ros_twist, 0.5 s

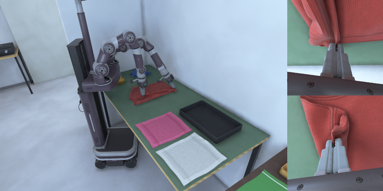R 342 -76 843, -1 0 -100, -51 86 0, 4. L 621 69 814, 47 4 -88, -10 99 -1, 2. Base. Camera 441 -1406 1629, -6 85 -52, 100 3 -7

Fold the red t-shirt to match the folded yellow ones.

right_twist: {linear: {x: -0.017, y: 0.022, z: -0.054}, angular: {x: 0.00, y: 0.00, z: 0.00}}
right_gripper: {position: 0.001}
left_twist: {linear: {x: 0.000, y: 0.001, z: 0.000}, angular: {x: 0.00, y: 0.00, z: 0.00}}
left_gripper: {position: 0.004}
cmd_vel: {linear: {x: 0.000, y: 0.000}, angular: {z: 0.000}}
